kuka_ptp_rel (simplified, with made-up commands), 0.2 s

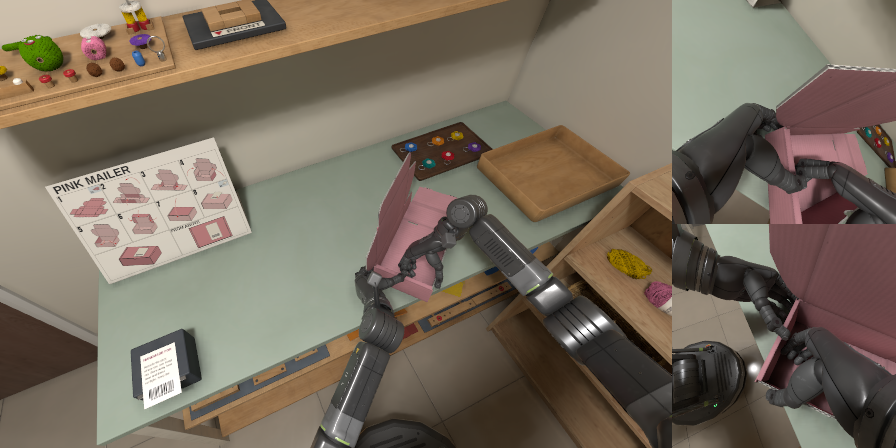R joints 45 22 -31 68 65 -93 -18, 484 -157 870, -51 4 -86, 59 74 -31, 61, tips 16 7 124, 20 83 126, 4 82 125, -12 78 122, -27 79 109. L joints 21 1 -42 90 -14 -54 130, 535 -73 881, 51 -77 -38, -65 -64 41, 83, tips 18 9 122, 20 -84 126, 4 -95 125, -12 -100 122, -28 -82 109. Torso joints 354. Base. Camera 169 130 1640, 58 -13 -80, -28 -96 -4

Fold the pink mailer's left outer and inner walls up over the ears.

R: PTP_REL {A1 0.17, A2 -0.13, A3 -0.35, A4 0.00, A5 0.18, A6 -0.52, A7 -0.87}
R: GRIP(57.5)
L: GRIP(80.6)
